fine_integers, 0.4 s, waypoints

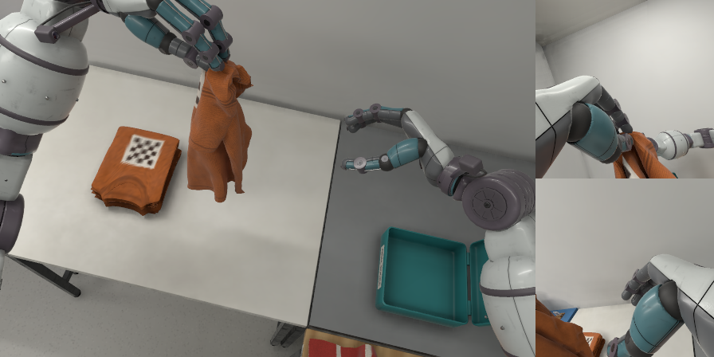R 696 -413 387, 18 87 -47, 98 -20 0, 70, tips 22 11 154, 29 101 155, 6 102 154. L 700 -163 575, -43 -74 -51, 26 44 -86, 0, tips 23 -53 151, 29 -72 155, 6 -67 153. Base. Camera 295 -201 986, 47 -8 -88, -3 -100 7
69557,-41285,38738,-17433,-14143,-10450,7017,2176,1095,15389,2938,10136,15470,603,10167,15449,69964,-16260,57550,-6595,-24455,13903,0,2298,-5294,15074,2931,-7239,15475,612,-6741,15267,0,0,0

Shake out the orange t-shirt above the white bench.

70212,-39798,39930,-16595,-13052,-11552,6025,2085,1725,15312,2938,9766,15471,605,9704,15460,68967,-15601,57475,-8851,-22891,13109,48,2439,-7073,14341,2930,-5562,14816,584,-6363,15025,0,-2,0
